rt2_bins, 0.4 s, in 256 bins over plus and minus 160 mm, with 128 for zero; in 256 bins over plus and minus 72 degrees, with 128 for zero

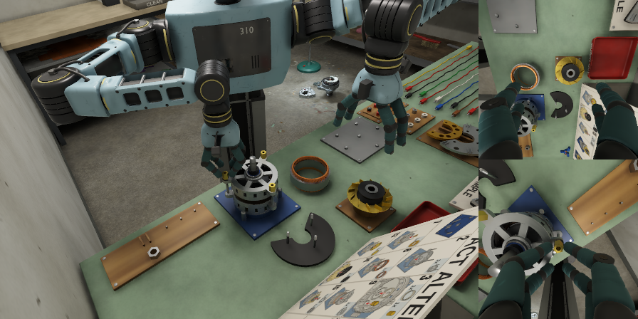R 367 -63 123, 0 0 -100, -14 -99 0, 14, tips 18 -15 132, 19 15 131, -19 14 131, -19 -15 131. L 423 241 220, 0 0 -100, 87 49 0, 110, tips 19 63 131, 19 -63 131, -19 -63 131, -19 63 132. Base. Camera 917 -51 611, -76 3 -65, 11 99 -9

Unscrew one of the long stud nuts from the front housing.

0 128 126 128 128 128 144 255 128 143 120 128 107 115 128 106 114 128 149 115 128 128 128 128 128 128 4 128 128 128 128 128 128 128 128 128 128 128 128 128 128 128
